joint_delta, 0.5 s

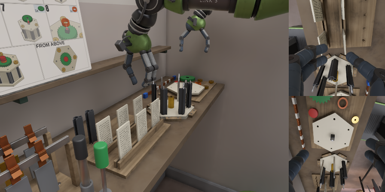R joints 0 -1 99 22 -63 164, 514 -157 202, -6 21 -98, -96 -28 0, 100, tips 0 -59 145, 12 58 147, -12 57 146. L joints 14 -2 97 13 -61 159, 492 303 169, -7 0 -100, 99 -8 -7, 32, tips 0 25 146, 12 -24 147, -12 -24 147. Torso joints 842. Base. Camera 134 777 351, 55 -75 -36, -81 -58 -3

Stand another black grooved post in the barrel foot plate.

R500499501500500500501t500501500i500501500m500501500 L621611315544618447501t500500500i500500500m500500500 B500500500
